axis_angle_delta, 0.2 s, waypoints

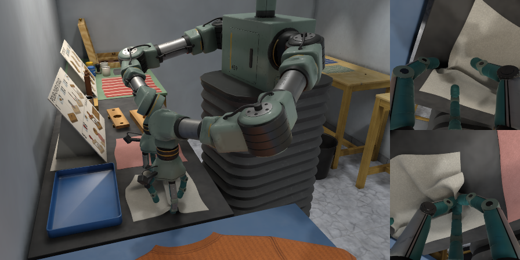R 432 13 25, 0 2 -100, -93 -36 -1, 0, tips 0 -4 147, 12 6 144, -3 6 147. L 452 176 29, 0 -2 -100, 78 -63 2, 62, tips 0 39 147, 34 -20 146, -34 -20 147. Base. Camera 724 900 607, -40 -81 -42, -90 44 -1

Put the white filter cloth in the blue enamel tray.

right position: 0.0 0.0 0.0; gripper: 0.1; thumb: 0.0 1.2 -0.7; index: -0.9 -0.5 -0.5; middle: 1.6 -1.3 -1.2
left position: 0.0 0.1 -1.3; rotation: -0.28 -0.94 -0.18 0.1; gripper: 6.2; index: 0.0 0.0 0.0; middle: 0.0 -0.1 0.0
base: 0.0 0.0 0.0
